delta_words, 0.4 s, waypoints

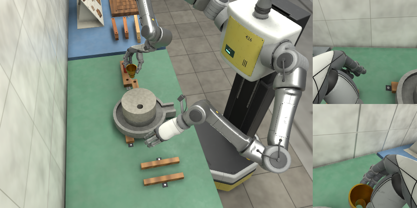R -114 905 1005, -25 92 -31, -78 0 63, 49, tips 13 15 134, 25 81 136, 6 81 135, -11 75 131. L 15 975 664, -28 88 39, 80 -1 60, 104, tips 9 10 133, 24 -108 136, 7 -113 136, -11 -113 131. Base. Camera 1143, 1 76 65, 100 -1 0

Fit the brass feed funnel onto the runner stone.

R right 42 up 3 near 157 ccw 8 close 15t500513499i499493499m500496499r500500500 L right 0t500500500i500495499m500500500 B500500500
